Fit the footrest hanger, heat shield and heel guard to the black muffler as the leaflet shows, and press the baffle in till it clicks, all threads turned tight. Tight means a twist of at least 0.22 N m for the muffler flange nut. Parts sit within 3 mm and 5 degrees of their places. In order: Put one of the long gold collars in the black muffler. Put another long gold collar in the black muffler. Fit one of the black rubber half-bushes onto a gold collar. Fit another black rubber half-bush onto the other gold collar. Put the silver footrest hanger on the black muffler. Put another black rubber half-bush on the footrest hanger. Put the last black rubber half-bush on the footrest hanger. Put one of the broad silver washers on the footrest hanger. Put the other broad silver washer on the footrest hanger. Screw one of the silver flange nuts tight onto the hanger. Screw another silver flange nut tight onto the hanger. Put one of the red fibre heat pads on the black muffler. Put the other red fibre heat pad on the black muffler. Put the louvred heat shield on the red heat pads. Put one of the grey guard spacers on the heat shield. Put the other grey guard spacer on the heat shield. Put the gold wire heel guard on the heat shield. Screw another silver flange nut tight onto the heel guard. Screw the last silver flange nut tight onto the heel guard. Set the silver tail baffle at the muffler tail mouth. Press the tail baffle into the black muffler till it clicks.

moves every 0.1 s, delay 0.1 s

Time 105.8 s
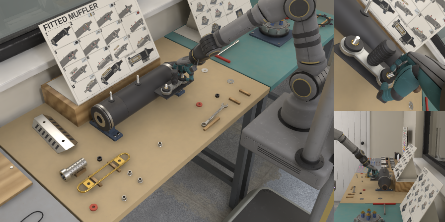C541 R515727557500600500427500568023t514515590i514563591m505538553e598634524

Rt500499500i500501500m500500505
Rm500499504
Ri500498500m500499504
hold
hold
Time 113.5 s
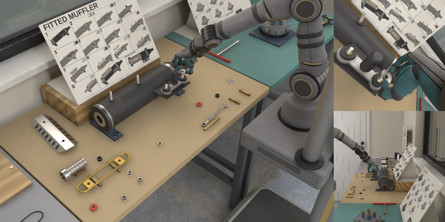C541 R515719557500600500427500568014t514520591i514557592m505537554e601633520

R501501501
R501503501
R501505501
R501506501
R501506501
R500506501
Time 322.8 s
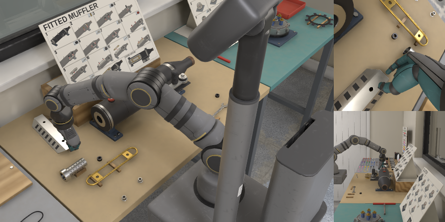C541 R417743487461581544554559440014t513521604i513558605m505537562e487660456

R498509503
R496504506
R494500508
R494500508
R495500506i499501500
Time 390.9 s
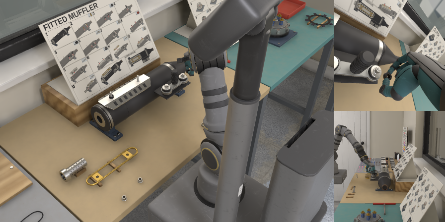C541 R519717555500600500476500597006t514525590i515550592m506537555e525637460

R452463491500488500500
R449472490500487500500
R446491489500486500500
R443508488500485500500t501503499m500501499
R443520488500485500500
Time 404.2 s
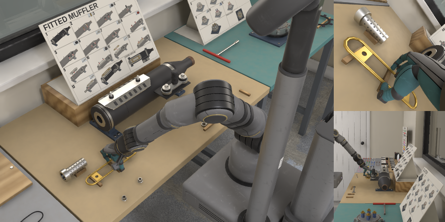C541 R456750469500600500427500569022t513516590i513566591m506537558e526648428

R496500497t500506499
R495500495i500493498
R494500493t501507498i501493498m500500499
R495500495
Rt501506499m500500499
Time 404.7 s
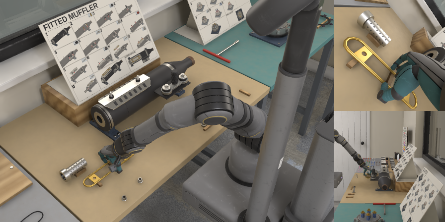C541 R454750467500600500427500569022t514516590i513565591m506537556e526649427

Rt500502500i500498500
Rt499499500i500501500m500500501
Rt499498500m500500501
Rt499498500i500502500
Rt500497500i500503500
Ri499503500
Rt498498500i499501500m500500501
Rt499498500m500500503
R499501501t500498500m500500504
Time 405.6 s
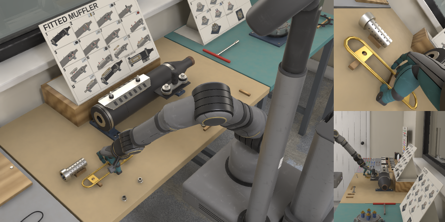C541 R454751466500600500427500569028t513513591i513569591m506537557e526649427

R499502501t501498500m500500504
R499502501
Rm500500502
R500500501
Rt500502500i500497500
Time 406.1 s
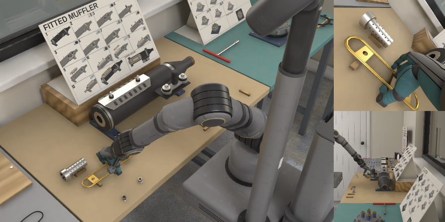C541 R453751466500600500427500569030t513511591i513569591m506537562e525650427

Rt500505500i500495500
Ri501495500
Rt501504500i500499500
Rt500501500i500498500
Rt500504499i501494498m500500498
Rt500508498i501490497m500500497
Rt501509498i502490497
Rt501510498i502490497m500500497
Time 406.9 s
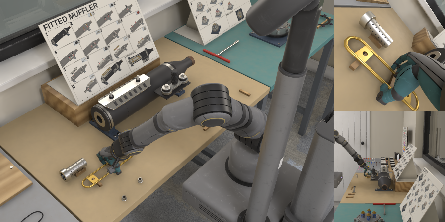C541 R453751466500600500427500569024t513514591i513564591m506537560e525650427

hold
Rm500500497
hold
hold
Rm500500498
hold
hold
Rm500501498
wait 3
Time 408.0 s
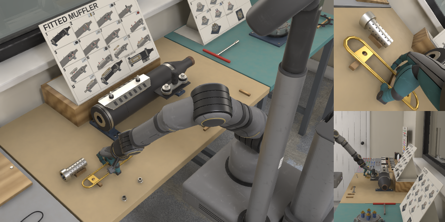C541 R453751466500600500427500569023t513515591i514564591m506538553e525650427

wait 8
R501491503
R501482506
R503472516
R504467527
R505465536
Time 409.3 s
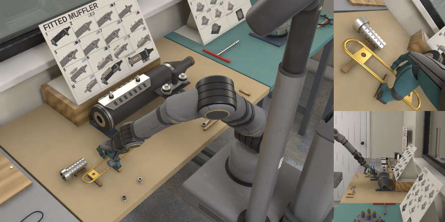C541 R454745470500600500427500569023t513515591i514564591m506538553e528646430

R506465539
R506464539500500501500
R506464539
R506464539499500501500
R506464539
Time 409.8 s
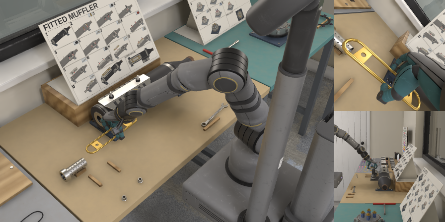C541 R456729487499600500427500569023t513515591i514563591m506538553e535637443

R506465539t502510497i501490498
R506465540
R506468541
R506473543499500500500
R506485547
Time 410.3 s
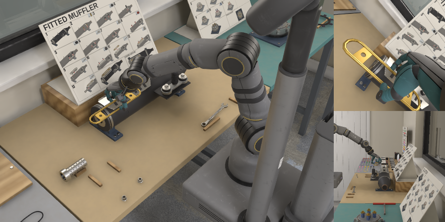C541 R459713504499600499427500569023t515515591i514563591m506538553e543634454

R507496550
R508503552500500501500
R508505551
R507505544500500501500
R506504535
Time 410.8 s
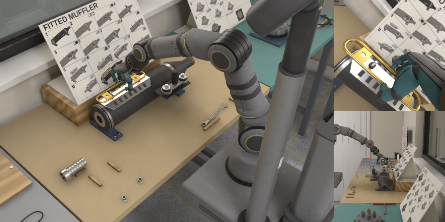C541 R462712526498600498427500569023t515515591i514563591m506538553e539636462

R504503521
R502501510
R500499503500500501500
hold
R500499500
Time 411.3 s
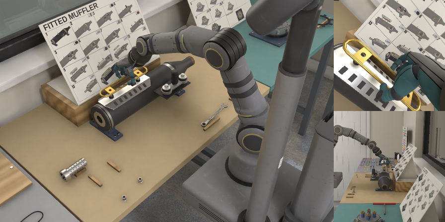C541 R463713534498600497427500569023t515515591i514563591m506538553e536637467

hold
hold
hold
R500500499
hold
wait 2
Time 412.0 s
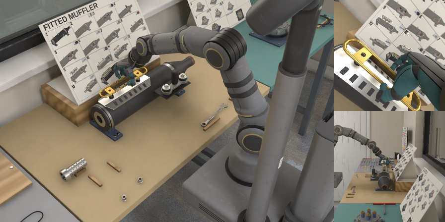C541 R463713533497600497427500568023t515515591i514563591m506538553e536637467

R501499501499500499500
R501500501495498498500t499511496
R500501502492497497500
R500503502493497498500
R500505502
R501506501
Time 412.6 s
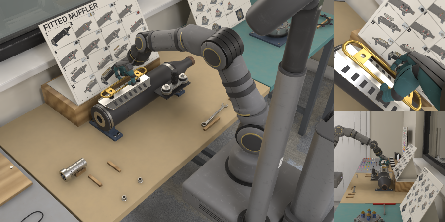C541 R463714533500599490425507566023t513515591i514563592m506538553e535639469

R501506500
R501506500
R500507500
R500507501
R500506501
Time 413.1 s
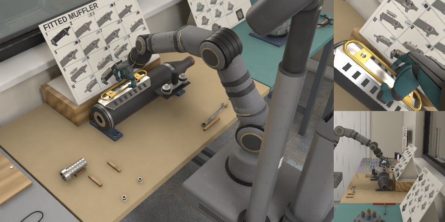C541 R463717533500599490425507566023t513515591i514564592m506538553e534639470

R501505501
R500503500
hold
R500501500
hold
hold
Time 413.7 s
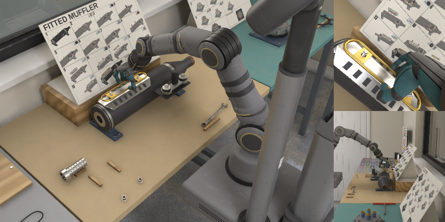C541 R463719533500599490425507566023t514515591i514564592m506538553e534640471

Rt501510497
Rt500505499i500495499
Rt500499500i500500501
Ri500501500
Rt500498500i500502500
Rt499497500i500502499
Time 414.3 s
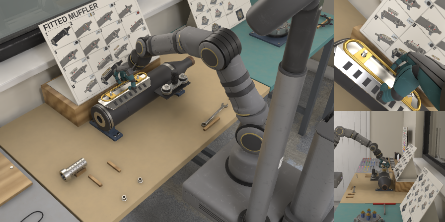C541 R463719533500599490425507566025t514514591i513565592m506538553e534640471

Rt499497500i500503500
Rt498495501i499504500m500499504
Rt500497500m500499506
Rm500499506
Rm500500505
